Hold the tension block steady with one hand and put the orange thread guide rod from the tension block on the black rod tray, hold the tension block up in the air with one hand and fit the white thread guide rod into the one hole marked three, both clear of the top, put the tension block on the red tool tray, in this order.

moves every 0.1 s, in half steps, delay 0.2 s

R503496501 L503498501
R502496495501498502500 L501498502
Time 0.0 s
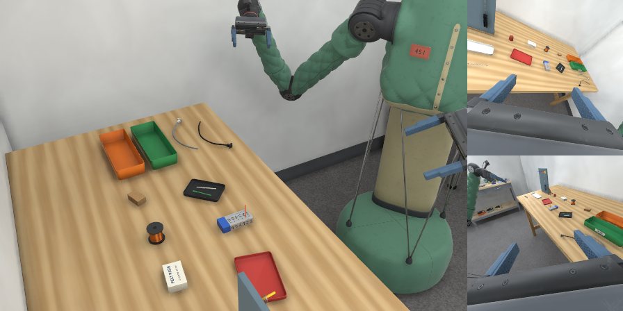C535 R516646626501536407400491496110e567733718 L597642449410544507491467594110e731706476

R499498483501494502500 L495500504499498498500
R492502462503488503500 L485508506498496496500
R486504438505480507500 L474514511498496496500
R482506418507474510500 L462518514498494494500
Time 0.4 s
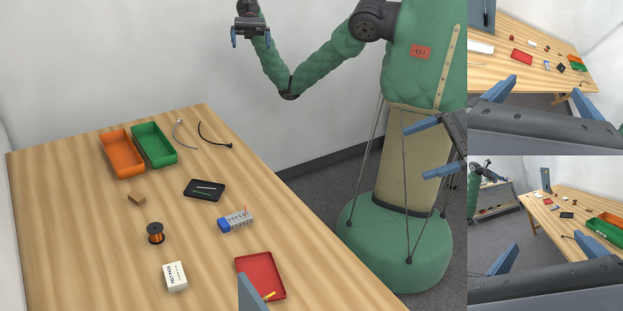C535 R516646623503536407401490493110e566733718 L596643449411545505490468594110e731706476

R479506407507470512500 L457522516497492493500
R478506403509468511500 L457522516496492491500
R479506400509468511500 L458522518496492491500
R477506401507468512500 L458522518497492493500
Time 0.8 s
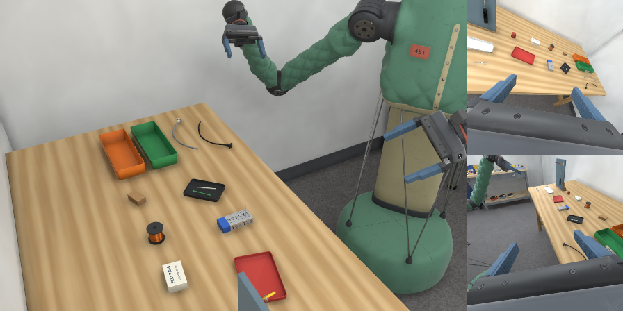C535 R511648604520542412405484471110e551725715 L587648452413549500483470594110e726705476

R477506401507468512500 L458522518499492492500
R477506401509466511500 L457522516499492492500e452500505
R475506402509466511500 L455522517497492493500e450500506
R476506410507470512500 L460522517497494493500e457498506
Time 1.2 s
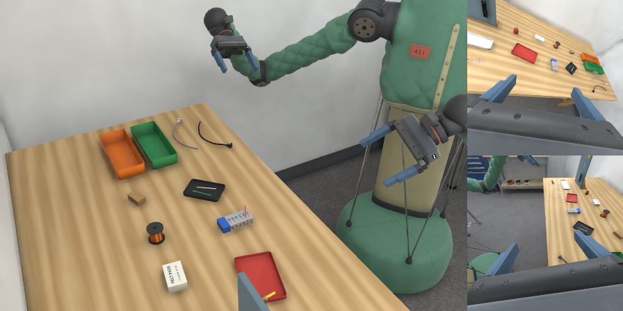C535 R505651582537551422418480447110e531709709 L577654456417555494476474593110e719704475

R480504419505474511500 L465516515497494493500e460496504
R484502428504478509500e436392467 L471514515497494493500
R487502445506482508500e446388482 L477510512498496494500
R490498461503486507500e459402485 L482506510498496496500
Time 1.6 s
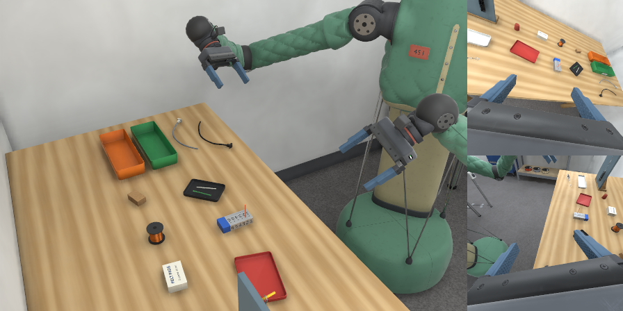C535 R500653562550558435433478429110e513687700 L567659459421560489470477593110e710704476

R491500469502490504500e470430480 L487506506
R491500469502490504500e474456465 L488506507499498498500
R492500471502490504500e479486452 L487506506499498498500
R492500466502490506500 L485506506498496496500
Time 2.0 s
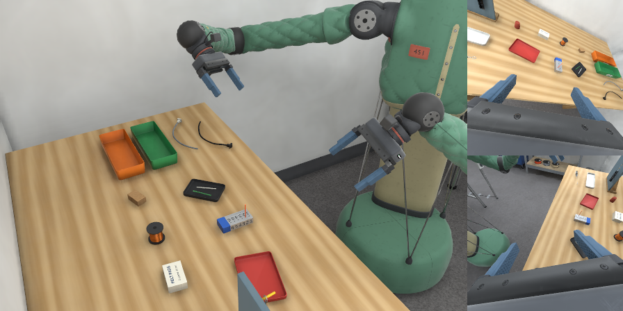C535 R497654553554562443443478421110e504666698 L563661461423562486467479592110e706703477

R490500461502488506500 L482508510498496496500
R488502453502484506500 L480510509498496496500
R489502448505482507500 L480510509498496496500
R490502446506482508500 L478510510498496496500
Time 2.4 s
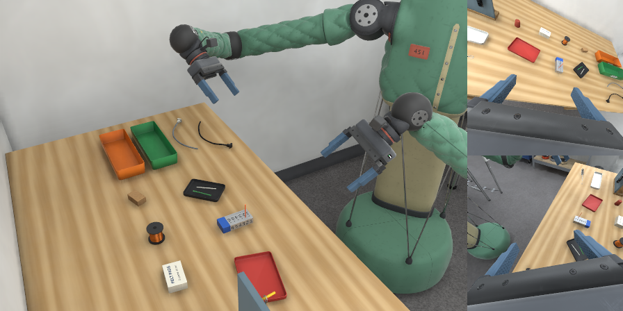C535 R494655545557565450451478416110e500666686 L558664462425564484464481591110e702703478

R486502436506478508500 L472512512498496494500
R479504426506474508500 L465516515498494494460
R479510417507472510500 L461522515498494494460
R482516414507472512460 L456526515497494493460
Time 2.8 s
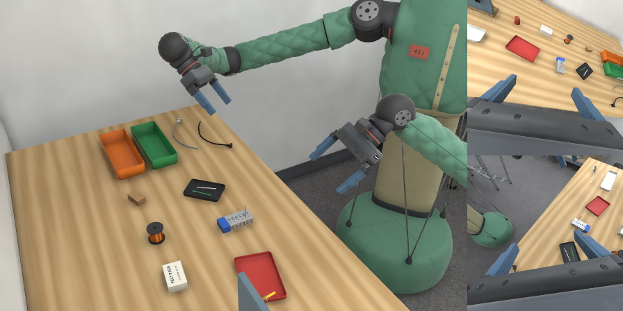C535 R490657531561570463467479408110e497673662 L552667464428566480460484590110e697702478

R491526413507472512460e503474370 L454526515497494493460
R499534422507474510460e498452400 L454524514497494493470
R501540428507476510460e498440414 L453524516497492493500
R503546431507476510481e503440416 L453524516498492494500
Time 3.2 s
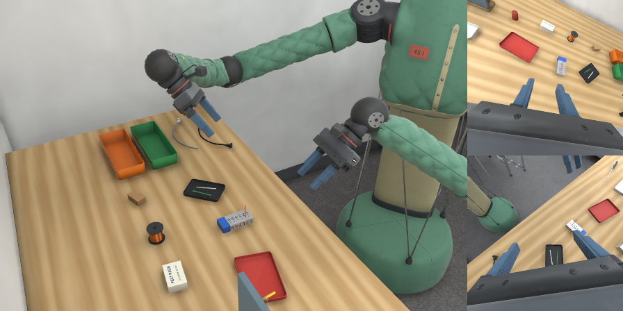C535 R486662512562576480490483402096e497670633 L541674467433570476455488588035e688700481

R505550430505476511500e508440412 L454528514498494494500
R506550428505478511500e515444404 L455528511497494493500
R506548428507478510500e526452393 L454528514497494493500
R506548428506476508500e536458382 L453526516498494494500e447482519
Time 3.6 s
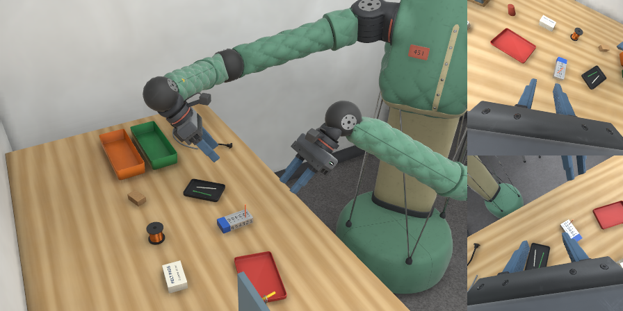C535 R486673496559581496510488401066e496657617 L530681470438573471450492586034e678699484

R504550429504476509500e547474373 L453528516498494494500e454464505
R504550429505476511500 L452526514497494493500e452460505
R506548432505476511500 L455524513497494493500e450464511
R506542439504480509500 L462522512499494494500e457460507
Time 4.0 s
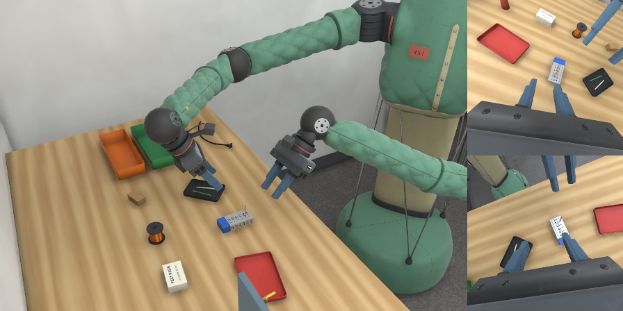C535 R486684479553584510528494404066e502647596 L519688472444576467445496584034e668694487

R506532454503484507500 L472512510498496496500e466466506
R506522469502488506500 L482508508499498498500e472484510
R504512489 L492502506500498500500
R506504499
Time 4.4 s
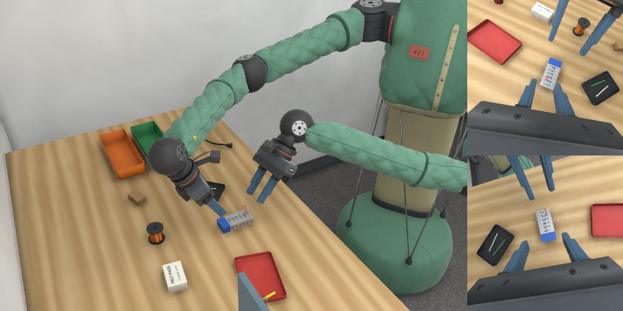C535 R487692466547586521542499409066e514645573 L510693474448578463442500582034e661686487

hold
hold
hold
L502498499
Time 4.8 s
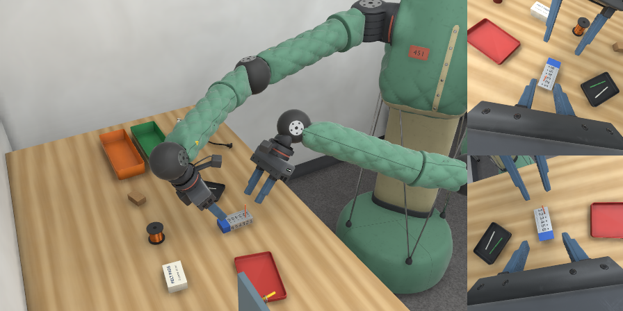C535 R487694466546586521543500410066e516645570 L509693475449578463442500581034e659685488

hold
R505496502
R505496502
hold
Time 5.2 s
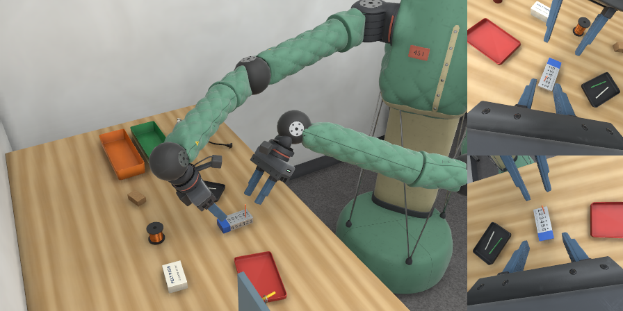C535 R487694465546586521543500410066e516645570 L509694475449578463442500581034e659686488

hold
hold
L504494500
L507492501
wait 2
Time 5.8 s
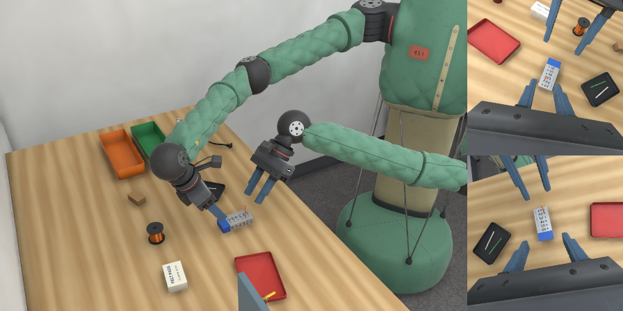C535 R487694465546586521543500410066e517645570 L510693475449578463442500581034e659685488

hold
R506506504501500502496 L500498500500500500482
R506518504 L497500499
R507534506 L497506497
R509544507 L496510495
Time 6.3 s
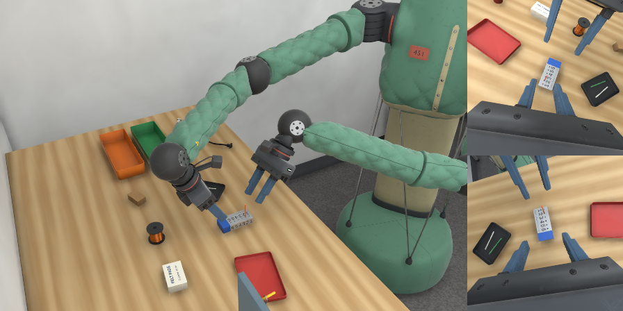C535 R487694465545587521543500410066e516645570 L510693475449578463442500581034e659685488

R512546508 L494512496
R514538507 L492510497
R515530509 L493510494e485492506
R517518508 L493510494e487484501
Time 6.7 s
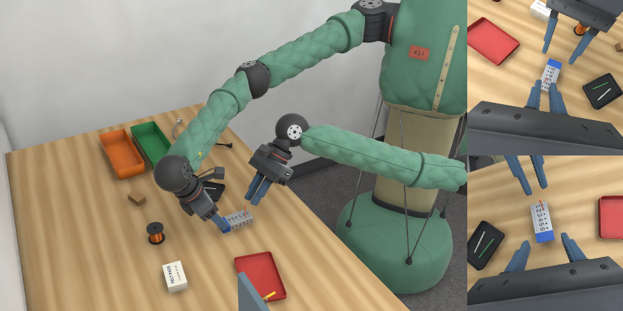C535 R488705466545587522543500410062e516651572 L508696474449578463442500581016e658686489

R514512507 L497504497e488480498
R509506505 L499502498e488482498
hold
hold
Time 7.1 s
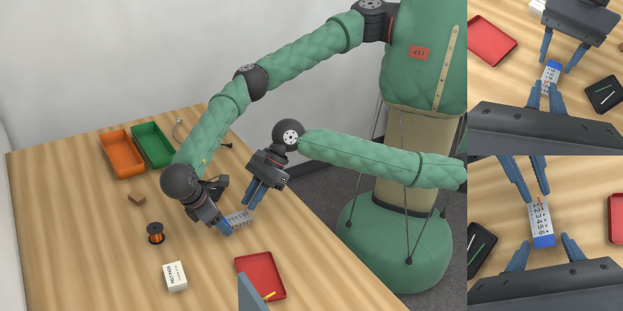C535 R490710467545587522543500410062e515654574 L506699473449578463442500581016e658683488

hold
R503496503500500500460
R505496502500500500460
R505496502500500500460
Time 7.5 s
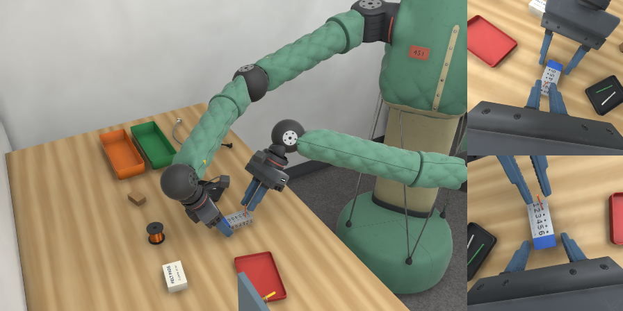C535 R491710468545587522543500410062e515654574 L506699472449578463442500581016e658682487

R503496501500500500460
hold
hold
hold
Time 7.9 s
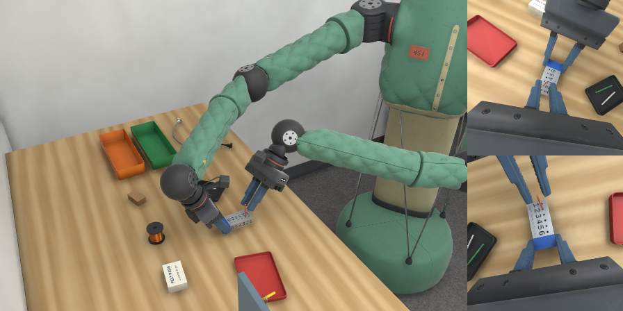C535 R490710467545587522543500410040e515654574 L506699472449578463442500581016e658682487

hold
R505496502 L503496501500500500484
hold
hold
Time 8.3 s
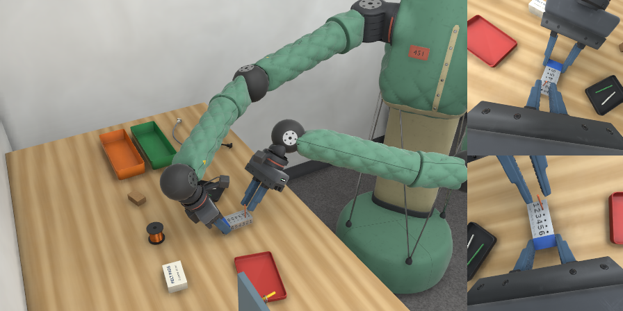C535 R490710467545587522543500410040e515654574 L506699472449578463442500581016e658682487

hold
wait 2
L503494501
L503490501
L503484501
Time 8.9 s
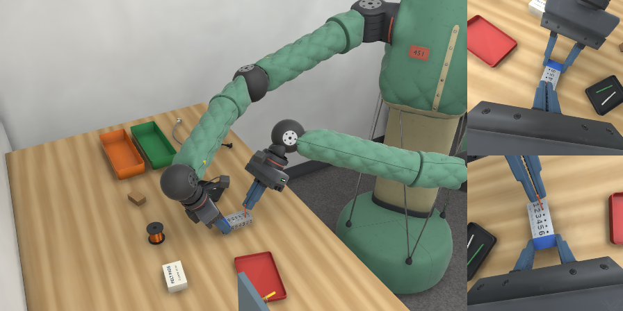C535 R491710467545587522543500410040e515654574 L506699472449578463442500581002e658682487

L503478501
L503474501
L503474503
L502474504
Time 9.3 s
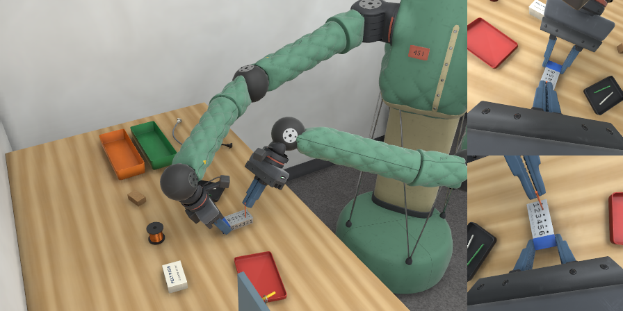C535 R491710467545587522543500410040e515654574 L506697472449578463442500581002e658681487

L502478504505496502500
L500482504511492506500
L499486507517486508500
L500490509522482510500
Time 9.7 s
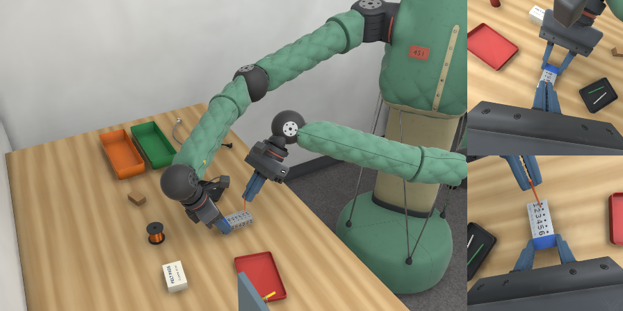C535 R491710467545587522543500410040e515654574 L505692473449578464440497580002e657679487

L498494512525480513500
L497498512528478514500
L495500513529480511500
L496500515531480511500
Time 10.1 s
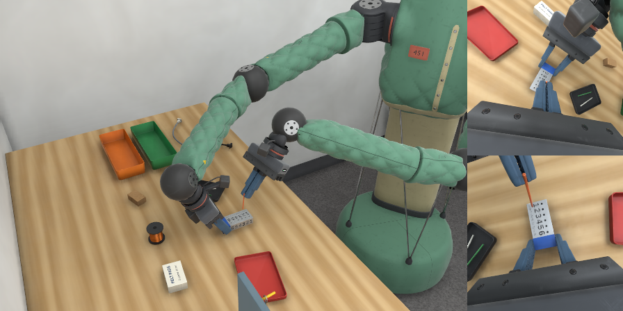C535 R491710467545587522543500410040e515654574 L505691474447579470432481571002e656682489

L496502515531480511500
L494504516528480510500
L495506518530480509500
L495506518529482507500
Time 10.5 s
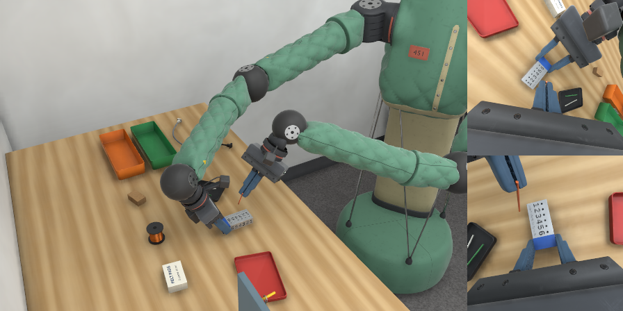C535 R491710467545587522543500410040e515654574 L503692477444581481424459550002e653689494

L494506516531482506500
L492506517531480506500
L493506518531482506500
L493508518530482504500e488498512
